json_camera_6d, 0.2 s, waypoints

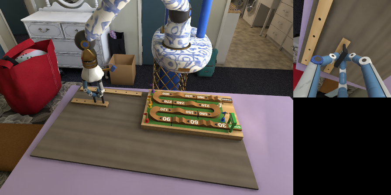R -228 -18 813, -1 77 64, -15 64 -76, 11, tips 0 -16 146, 9 8 145, -9 8 145. Base. Camera 594, 0 -76 -65
{"arm": {"position": [-0.228, -0.018, 0.813], "rotation": [0.989, 0.100, -0.110, -0.149, 0.635, -0.758], "gripper": 0.011, "thumb": [0.000, -0.016, 0.146], "index": [0.009, 0.008, 0.145], "middle": [-0.009, 0.008, 0.145]}, "base": [0.000, 0.000, 0.000]}

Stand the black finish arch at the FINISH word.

{"arm": {"position": [-0.223, -0.038, 0.797], "rotation": [0.991, 0.089, -0.097, -0.131, 0.637, -0.759], "gripper": 0.000, "thumb": [0.000, -0.009, 0.143], "index": [0.007, 0.002, 0.143], "middle": [-0.007, 0.002, 0.143]}, "base": [0.000, 0.000, 0.000]}
